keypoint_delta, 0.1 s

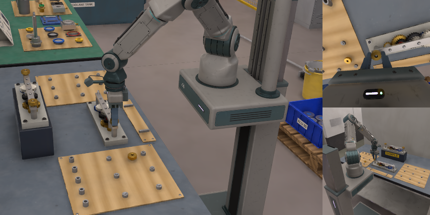R -125 789 1423, 0 100 0, -17 0 99, 29. Base. Camera 870, 2 46 89, 100 -5 0

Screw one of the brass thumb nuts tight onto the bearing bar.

R499499503502501486496500516 B500500500
